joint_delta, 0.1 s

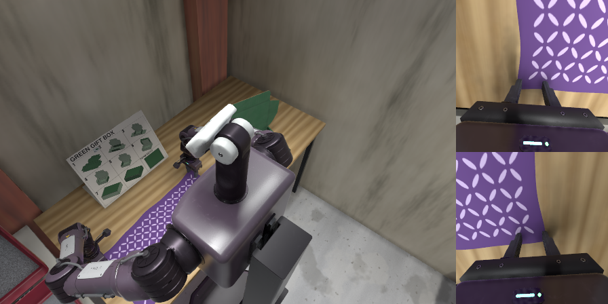R joints 55 27 -85 38 -58 -10 7, 536 -295 794, 0 0 -100, 100 0 0, 42. L joints 58 34 -97 53 -54 -7 19, 507 292 794, 0 0 -100, -100 0 0, 42. Torso joints 887. Base. Camera -177 302 2073, 40 -50 -77, -77 -64 1

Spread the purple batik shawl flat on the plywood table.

R499497499496501500500500 L499498499496501501499500 B500500500
